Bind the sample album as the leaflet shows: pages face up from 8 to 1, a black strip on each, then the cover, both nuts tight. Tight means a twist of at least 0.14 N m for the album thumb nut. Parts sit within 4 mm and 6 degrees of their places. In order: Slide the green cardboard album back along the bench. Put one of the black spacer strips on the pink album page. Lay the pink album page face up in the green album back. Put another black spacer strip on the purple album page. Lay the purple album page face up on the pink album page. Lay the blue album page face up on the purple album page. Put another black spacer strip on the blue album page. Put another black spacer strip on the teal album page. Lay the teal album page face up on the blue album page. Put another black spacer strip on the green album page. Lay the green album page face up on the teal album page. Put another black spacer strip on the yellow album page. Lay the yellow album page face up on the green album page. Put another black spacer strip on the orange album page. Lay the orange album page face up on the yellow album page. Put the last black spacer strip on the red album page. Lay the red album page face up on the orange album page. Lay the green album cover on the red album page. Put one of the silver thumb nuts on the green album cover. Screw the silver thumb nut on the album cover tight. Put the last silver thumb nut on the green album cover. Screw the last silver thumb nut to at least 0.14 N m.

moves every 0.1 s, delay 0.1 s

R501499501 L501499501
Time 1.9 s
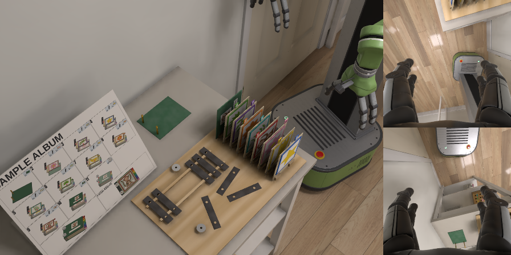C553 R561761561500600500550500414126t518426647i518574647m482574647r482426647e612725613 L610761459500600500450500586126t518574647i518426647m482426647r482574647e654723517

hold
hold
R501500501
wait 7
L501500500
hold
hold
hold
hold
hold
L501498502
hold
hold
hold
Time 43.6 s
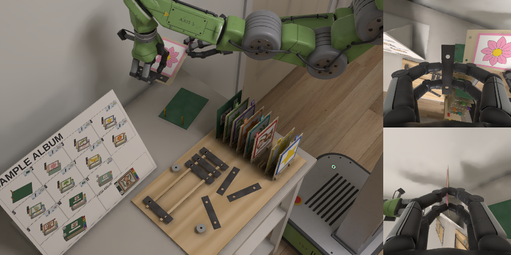C553 R492755516402515488512595529000t519497643i518506646m482507645r482496644e630728522 L465744476500600500548500588016t518517630i518484630m482484630r482517630e541697465

hold
B497500499
B486498495
B471496490
B460495486
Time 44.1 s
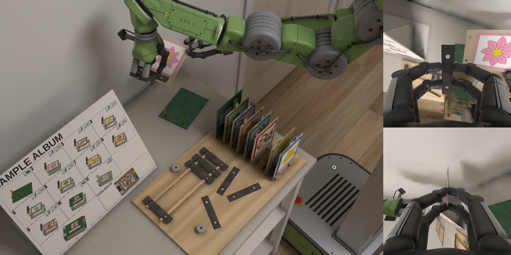C553 R493756516402515489512595529000t519497643i518506646m482507645r482496644e631728520 L466745476500600500548500588016t518517630i518484630m482484630r482517630e542697464

B458496486
B467497489
B483498495
hold
hold
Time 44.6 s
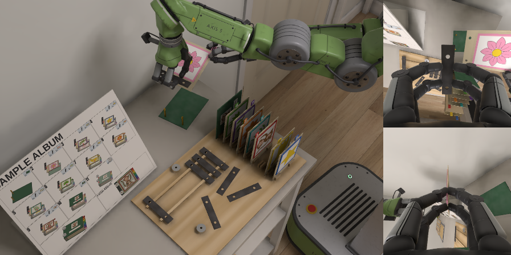C553 R511753508401514493512595529000t519497643i518506646m482507645r482496644e646729510 L482742469499600501552500586016t518517630i518484630m482484630r482517630e554697457

hold
hold
hold
hold
hold
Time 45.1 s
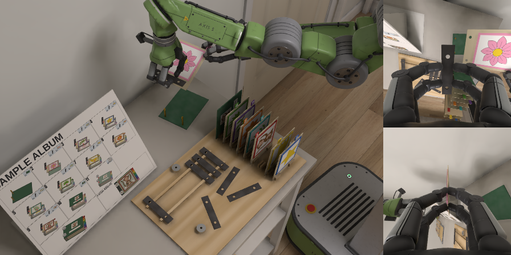C553 R507756511401515493513595528000t519497643i518506646m482507645r482496644e645728510 L478745473500600500552500586016t518517630i518484630m482484630r482517630e554697457

hold
hold
hold
R502501500 L502500500
R504505498e499507500 L504505498e499508500
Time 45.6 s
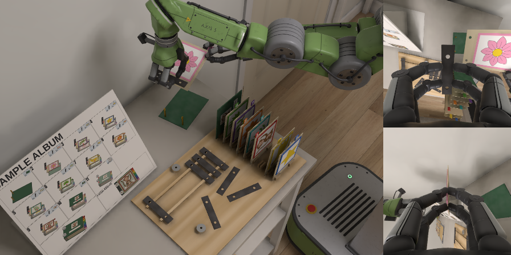C553 R507755511401515493513595528000t519497643i518506646m482507645r482496644e645728510 L479745472500600500552500586016t518517630i518484630m482484630r482517630e554697457

R504513498e499516500 L504513498e499516500
R503522499e498524500 L503522499e498522500
R501527500e498528500 L501527500e498525500
R500526501e498526500 L500526501e498525500
R501523500e498524500 L501523500t500496499r500491495e499524500
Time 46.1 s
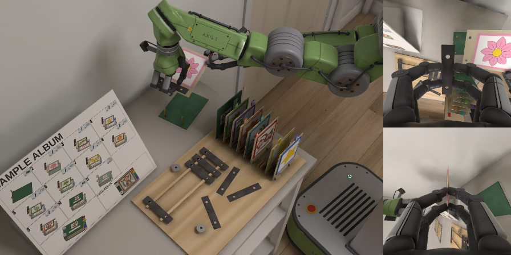C553 R508764510401515493512595529000t519497643i518506646m482507645r482496644e645737510 L479753471500600500552500586016t518517630i518484630m482484630r482517630e554706457

R502520500e498522500 L502520500e499522500
R503520499e499522500 L503520499e499522500
R502517500e498520500 L502518499e498521500
R502513500e499516501 L502513500e497518501
Le498508500
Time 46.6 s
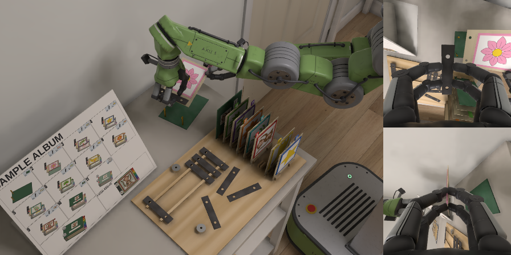C553 R508776510401515493512595529000t519497643i518506646m482507645r482496644e645749510 L479765472500600500552500586016t518516631i518484630m482484630r482517630e554718457

Re499502501 Le498502501
L502499500
hold
hold
R501506499 L501506499
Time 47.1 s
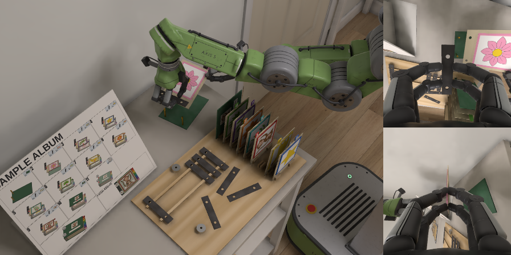C553 R508777510401515493512595529000t519497643i518506646m482507645r482496644e645751510 L479767472500600500552500586016t518516631i518484630m482484630r482517630e554720457

R500512499 L500512499
R501513500500499501500 L500512499
R501507500 L500506500
L501502500
hold
